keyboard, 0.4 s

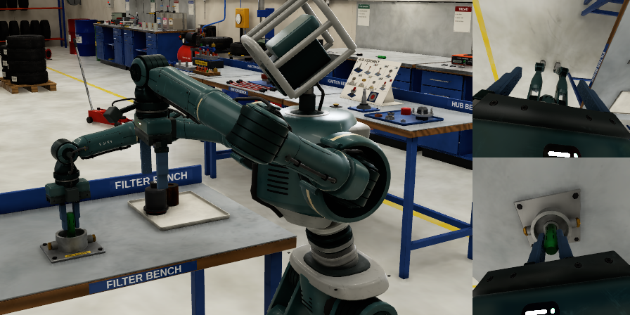R -464 623 1718, 0 100 1, 85 -1 53, 22. L -167 356 1267, 0 100 0, -38 0 93, 110. Base. Camera 701, 0 25 97, 100 1 0

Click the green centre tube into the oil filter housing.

R> f13 x22
